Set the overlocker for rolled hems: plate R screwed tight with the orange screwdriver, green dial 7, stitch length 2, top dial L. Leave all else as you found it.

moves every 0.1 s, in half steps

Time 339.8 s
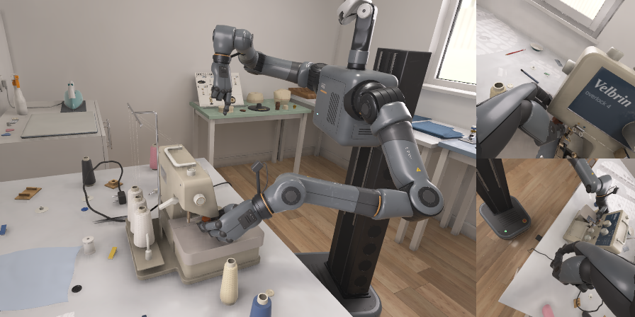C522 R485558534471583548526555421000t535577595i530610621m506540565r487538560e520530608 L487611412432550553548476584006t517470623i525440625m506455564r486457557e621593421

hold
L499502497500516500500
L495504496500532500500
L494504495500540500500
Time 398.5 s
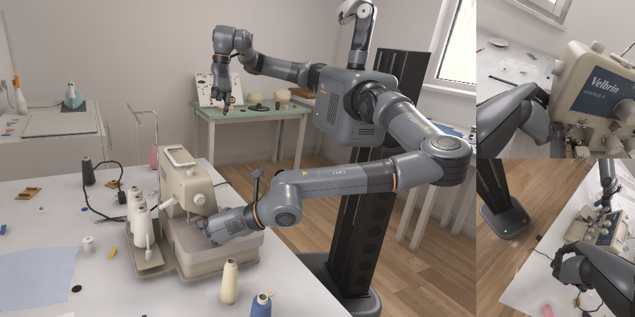C522 R485558534471583548526555421000t535577595i530610621m506540565r487538560e520530608 L487611412456553572577482561006t517470623i525440625m506455564r486457557e613554400

L504498511502480501500
L505498513502476501500
L504500502500468500500
L504498497499466502500
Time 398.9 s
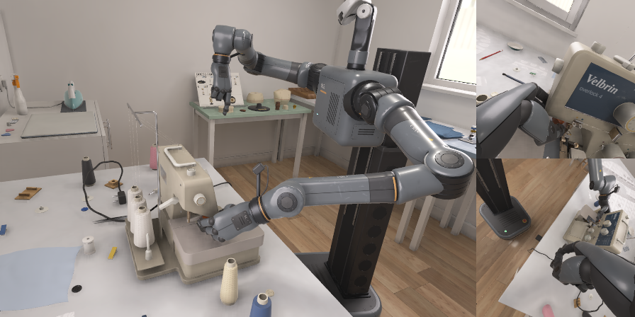C522 R485558534471583548526555421000t535577595i530610621m506540565r487538560e520531608 L487610413444553563566482573006t517470623i525440625m506455564r486457557e620568405

L502500501499468502500t504477493
L501500503500470500500e510576547
L501502503500480500500
L500506500
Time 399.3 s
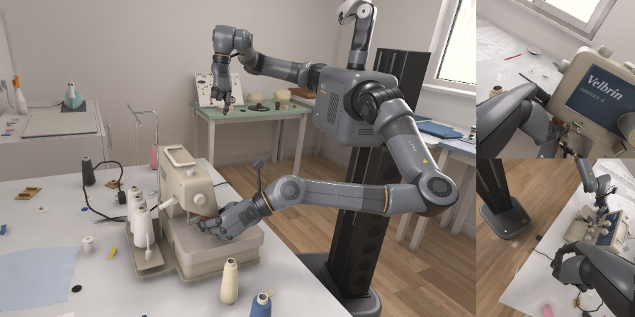C522 R485558535471583548526555421000t535577595i530610621m506540565r487538560e520531608 L487610413432553550549482585007t516471624i525441625m506455564r486457557e623584415

L498508499500502500500
L498506499500506500500
L496506498500518500500
L495506497500532500500
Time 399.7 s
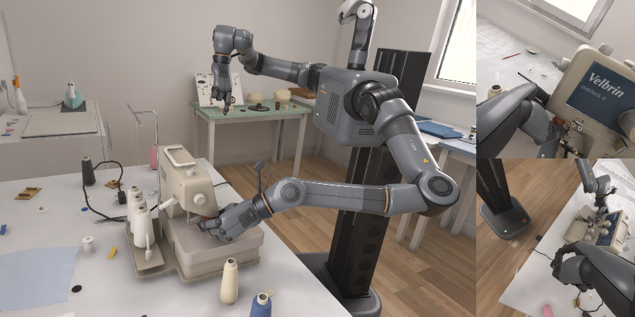C522 R485558535471583548526555421000t535577595i530610621m506540565r487538560e520531608 L487611413435553554554482582007t515472624i525442625m506455564r486457557e623581412

L495504496500538500500
L495504497500540500500t506475491i498522490e449344435
L494506504501532498500
L499504497499518497500
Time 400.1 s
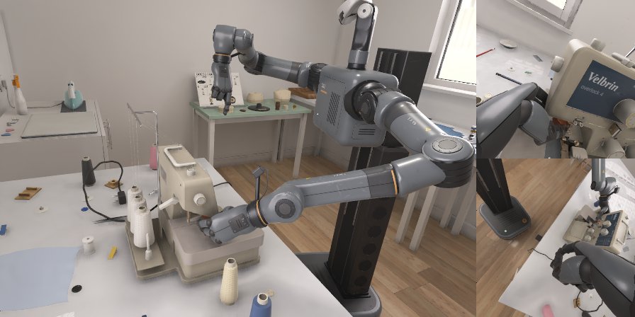C522 R485558534471582548526556421000t535577595i530610621m506540565r487538560e520530608 L487611414451552570574482565007t516471624i525441625m506455564r486457557e613553400

L495502487497508501500e454418489
Re501498498 L494502486496506503500e457440497
L502502492498510499500e463456502
L503502495501514498500e473474500
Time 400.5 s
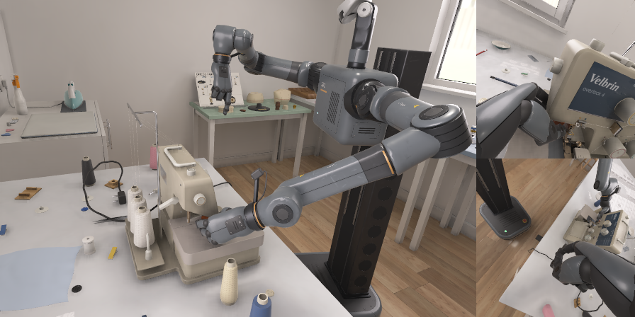C522 R485558535471583548526555421000t535577595i530610621m506540565r487538560e520530608 L486611413455553571578485561007t518472624i525441625m506455564r486457557e605538399

L502502496504514497500
L505504504504512497500
L504500502
L504498502
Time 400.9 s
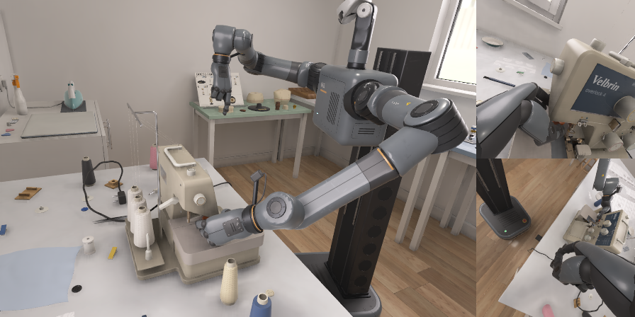C522 R485558534471583548526555421000t535577595i530610621m506540565r487538560e520530608 L487611413460553575582483555007t516471623i525441625m506455564r486457557e602537399

L502494501
L504492497500492500500
L508494493500484500500
L513502504501486498500
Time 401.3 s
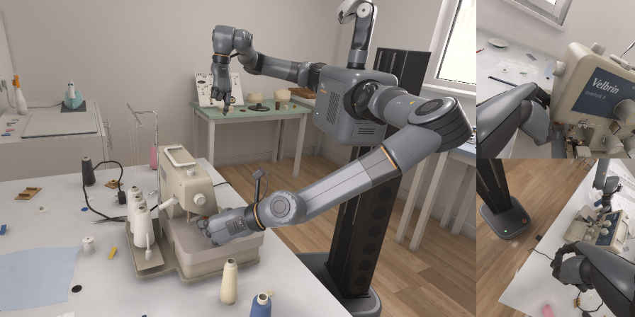C522 R484558534471583548526555421000t535577595i530610621m506540565r487538560e520530608 L488610412456553573578483560007t516471623i525441625m506455564r486457557e605537399

L511504514501490498500
L514498498500486500500e558566504
L518496486499482502500e565574509
L519494485499482502500e558566513
